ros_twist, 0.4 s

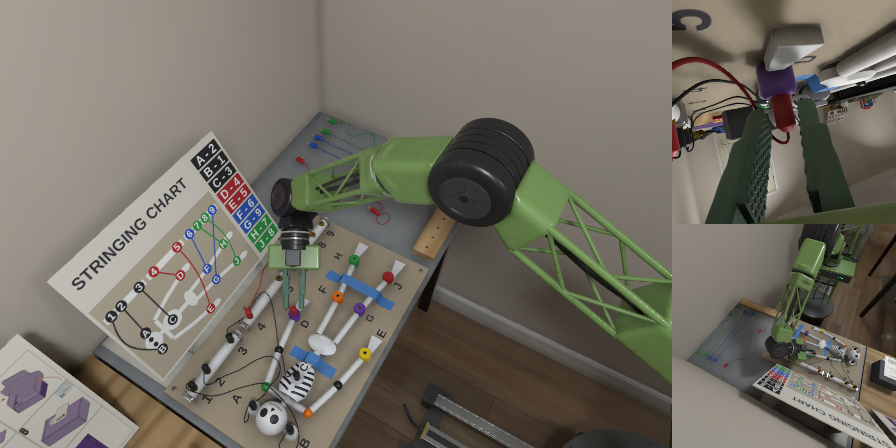R 950 97 50, -38 77 -51, -89 -45 0, 21. Base. Camera 647 474 979, 28 -54 -80, -89 -46 0

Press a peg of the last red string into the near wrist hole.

twist: {linear: {x: 0.050, y: -0.143, z: 0.099}, angular: {x: -0.36, y: -0.21, z: 0.25}}
gripper: {position: 0.021}
cmd_vel: {linear: {x: 0.000, y: 0.000}, angular: {z: 0.000}}
